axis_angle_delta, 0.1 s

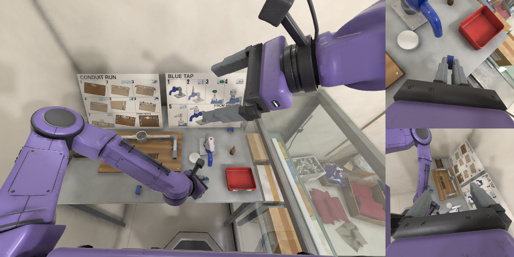R 371 -38 495, 37 73 -58, 91 -17 37, 94. L 363 -39 48, 41 -46 -79, -74 -67 0, 15. Base. Camera 126 1 678, 64 2 -77, 2 -100 0

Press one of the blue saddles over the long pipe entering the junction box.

right position: 0.0 0.1 0.0
left position: 5.6 5.3 1.6; rotation: 0.00 0.00 1.00 13.5; gripper: 0.7
base: 0.0 0.0 0.0
